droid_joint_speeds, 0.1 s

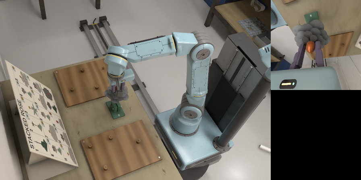R joints 40 7 28 95 -31 95 51, 450 -101 154, -1 1 -100, 100 -2 -1, 29. Torso joints 290. Camera 799 595 1166, -34 -52 -79, -90 41 11

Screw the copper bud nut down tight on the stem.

[0.04, -0.02, 0.10, 0.03, 0.00, 0.01, -1.84, 0.59, 0.000]
